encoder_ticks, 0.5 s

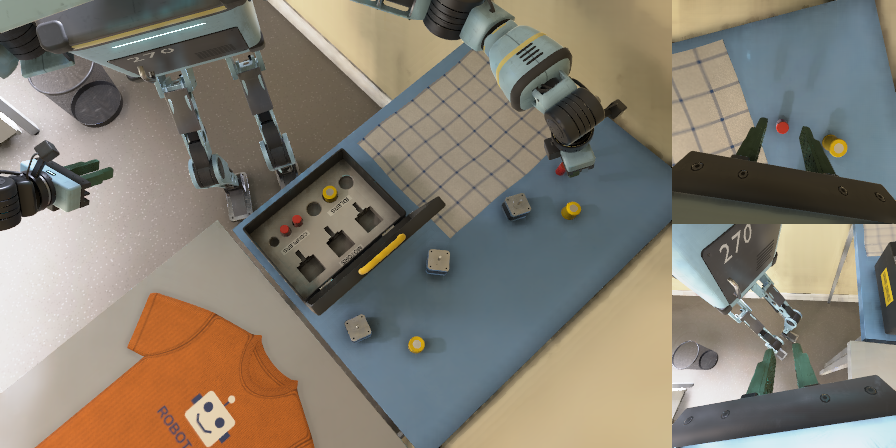R joints 116 63 -82 121 -46 85 -77, 332 -189 985, -49 49 -72, 70 71 1, 25. L joints 89 63 -48 54 54 -88 -109, 521 710 858, 2 31 -95, 100 -7 0, 45. Torso joints 381. Base. Camera 859 197 1829, -33 2 -94, 26 96 -7
3363,2765,1120,3427,1526,3013,1170,25,3064,2766,1501,2657,2657,1047,806,45,381,0,0,2048

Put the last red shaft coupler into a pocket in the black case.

3363,2765,1120,3427,1526,3013,1170,25,3029,2755,1502,2643,2660,1087,815,45,381,0,0,2048
